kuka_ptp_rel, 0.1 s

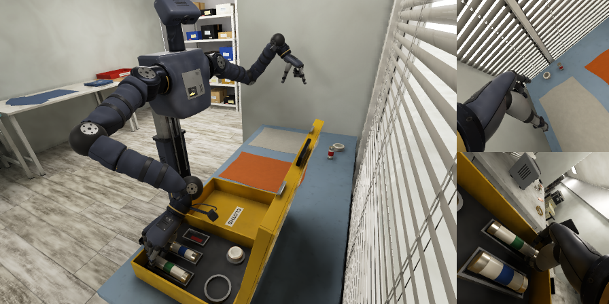R joints 55 70 -89 95 -145 99 -59, 393 -564 53, -24 -27 -93, 8 -96 26, 12, tips 15 27 124, 15 63 125, 7 45 63, -10 42 56, -22 41 51. L joints 14 66 21 121 69 -98 20, 437 426 346, 0 0 -100, -100 0 0, 72, tips 15 12 123, 15 -106 124, 6 -44 75, -10 -40 66, -21 -39 60. Torso joints 753. Base. Camera 822 -791 622, -50 72 -48, 84 54 -7

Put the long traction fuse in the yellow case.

R: PTP_REL {A1 -0.11, A2 -0.16, A3 -0.04, A4 -0.17, A5 -0.03, A6 -0.09, A7 0.10}
R: GRIP(0.0)
R: SET_thumb({thumb_x 0.4, thumb_y -2.3, thumb_z 1.4})
L: PTP_REL {A1 0.05, A2 0.02, A3 -0.08, A4 0.00, A5 0.00, A6 0.02, A7 0.03}
L: GRIP(71.7)
